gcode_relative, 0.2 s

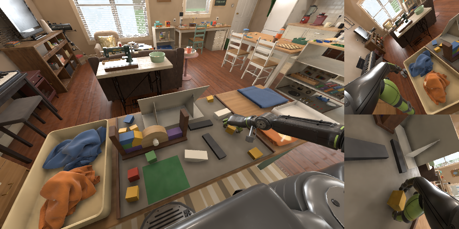R 386 -524 819, 16 -30 -94, 87 49 -1, 57, tips 15 11 125, 24 83 126, 7 83 126, -10 40 66, -21 39 59. L 295 414 1196, 0 0 -100, -100 0 0, 96, tips 15 12 123, 23 -106 124, 6 -106 125, -10 -40 66, -21 -39 60. Base. Head -20 45. Camera 96 -28 1384, 66 -24 -71, -34 -94 0

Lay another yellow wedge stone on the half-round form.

T1 G91 G1 X0.2 Y-0.6 Z-3.6 A0.0 B0.0 C0.0 S50.0
T1 M100 (thumb) 0.0 1.2 0.0
T1 M100 (index) 0.0 -2.4 0.0
T1 M100 (middle) 0.0 -3.4 0.0
T2 G91 G1 X0.3 Y-0.1 Z0.0
